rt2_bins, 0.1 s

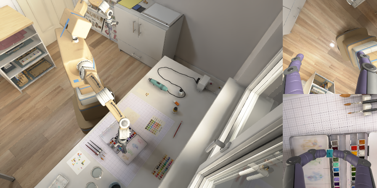R 87 -794 46, -21 -9 -97, -32 95 -2, 13, tips 0 -16 129, 0 14 130. L 370 291 192, 0 0 -100, -34 -94 0, 126, tips 0 75 146, 0 -74 147. Base. Camera 48 -1214 1406, 23 50 -84, 92 -38 2

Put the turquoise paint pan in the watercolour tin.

0 131 133 128 128 127 114 235 128 128 128 128 128 128 128 128 128 128 128 128 0 128 128 128 128 128 128 128 128 128
